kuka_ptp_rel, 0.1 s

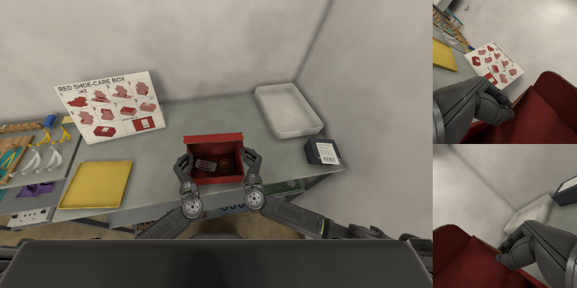R joints 9 37 -65 106 108 66 14, 458 -112 172, 83 56 -1, 56 -83 0, 0, tips 13 31 104, 17 43 106, 3 45 106, -11 44 102, -23 42 91. L joints -8 20 -48 106 96 68 5, 430 107 171, 94 -34 -2, -34 -94 0, 2, tips 13 -31 105, 18 -45 106, 3 -46 105, -10 -42 101, -23 -41 92. Torso joints 854. Base. Head 0 56. Camera 122 -1 712, 56 0 -83, 0 -100 0

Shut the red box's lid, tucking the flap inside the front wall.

R: PTP_REL {A1 -1.51, A2 -0.45, A3 0.96, A4 -0.47, A5 -1.44, A6 -0.64, A7 0.49}
R: GRIP(0.0)
L: PTP_REL {A1 -0.90, A2 -0.46, A3 0.37, A4 -0.62, A5 -1.22, A6 -0.38, A7 0.87}
L: GRIP(0.0)
